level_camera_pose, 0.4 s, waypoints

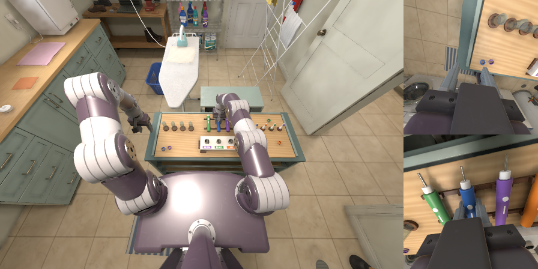R 124 826 581, -1 100 -5, 100 1 0, 25. L -327 672 415, 0 100 0, 100 0 0, 52. Base. Head 0 60. Camera 861, 0 87 49, 100 0 0
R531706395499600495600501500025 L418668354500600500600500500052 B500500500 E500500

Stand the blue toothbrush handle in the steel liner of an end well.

R538684379497592540600500506020
